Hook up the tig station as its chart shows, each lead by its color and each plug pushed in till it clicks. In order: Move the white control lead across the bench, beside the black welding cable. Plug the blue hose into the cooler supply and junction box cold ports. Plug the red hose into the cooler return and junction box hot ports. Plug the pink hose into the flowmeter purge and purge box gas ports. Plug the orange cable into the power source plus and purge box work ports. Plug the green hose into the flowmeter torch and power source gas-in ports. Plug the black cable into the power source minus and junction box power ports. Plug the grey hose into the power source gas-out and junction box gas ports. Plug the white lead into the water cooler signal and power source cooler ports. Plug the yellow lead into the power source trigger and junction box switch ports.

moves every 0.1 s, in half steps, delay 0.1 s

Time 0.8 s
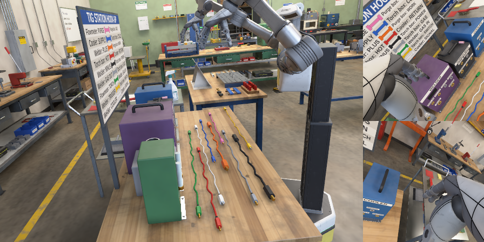C521 R514527688500600500406500534104t509490633i525612635m507613635r489613631e602501736 L537525538500600500594500466104t509510633i525388635m506387635r489387631e613537495

hold
R504496502
hold
hold
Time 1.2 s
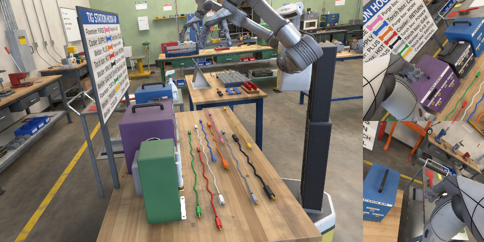C521 R514528688500600500406500534104t509490633i525612635m507613635r489613631e602501736 L537525538500600500594500466104t509510633i525388635m506387635r489387631e613536495

Li499500500m500504500
L504498502i497500500m499525496r499517501
Li494500500m499554477r499546491
Li493500500m500555459r500565460
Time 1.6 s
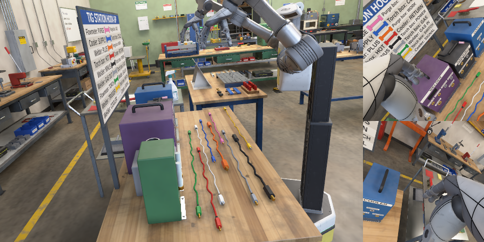C521 R514527688500600500406500534104t509490633i525612635m507613635r489613631e602501736 L537525538500600500594500466096t509510633i523388635m506407633r488399632e613536495

Lm501532456r501546444
Lm501511474r502518455
Lm501503490
Lm500501494
